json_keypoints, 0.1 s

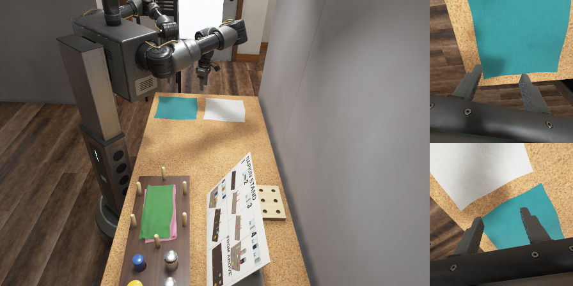R 484 -135 166, 0 0 -100, -93 -37 0, 59. L 407 54 167, 0 0 -100, -93 -37 0, 60. Base. Camera -600 -1041 934, 61 45 -65, 63 -77 6
{"right": {"points": [483.8, -134.5, 286.5, 520.5, -120.0, 166.4, 446.8, -149.6, 166.6]}, "left": {"points": [407.5, 54.6, 287.2, 370.3, 39.5, 167.2, 444.4, 69.2, 167.1]}, "base": [0.0, 0.0, 0.000]}

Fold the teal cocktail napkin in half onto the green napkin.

{"right": {"points": [483.0, -133.4, 285.4, 519.6, -118.8, 165.3, 446.0, -148.5, 165.4]}, "left": {"points": [405.7, 54.8, 286.0, 368.5, 39.6, 166.1, 442.6, 69.4, 165.9]}}
